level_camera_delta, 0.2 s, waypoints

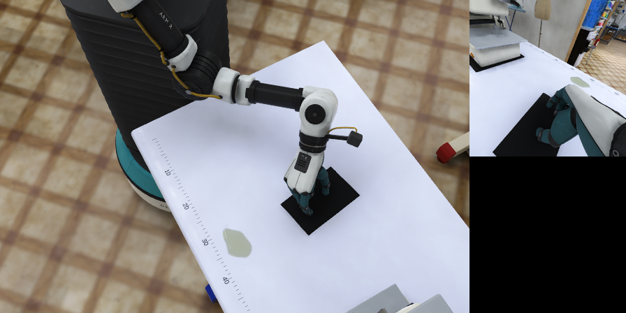R 164 1170 446, 32 91 -26, -63 0 -78, 30, tips 15 15 124, 15 78 125, 6 44 74, -10 40 66, -22 39 60. Camera 1193, -2 90 43, 100 2 0

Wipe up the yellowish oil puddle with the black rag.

R500510500499498500501t500500500i500500500m500500500r500500500l500500500
